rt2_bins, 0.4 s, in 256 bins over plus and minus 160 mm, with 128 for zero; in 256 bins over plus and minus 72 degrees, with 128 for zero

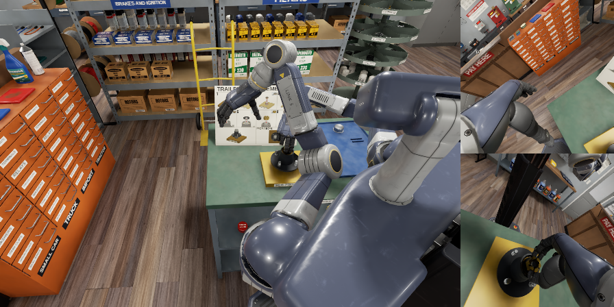R 461 -230 151, 0 0 -100, -67 74 0, 29, tips 15 23 124, 24 66 125, 7 67 126, -10 40 66, -21 40 59. L 484 5 376, 2 -10 -99, -56 -82 7, 96, tips 15 12 123, 21 -106 124, 4 -106 125, -13 -107 122, -28 -104 102. Base. Camera -29 370 813, 61 -39 -69, -55 -84 -2

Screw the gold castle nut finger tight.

0 128 128 127 128 128 120 231 129 142 125 127 123 126 128 121 126 128 128 126 128 128 126 128 128 128 128 128 128 0 128 128 128 128 128 128 128 128 128 128 128 128 128 128 128 128 128 128
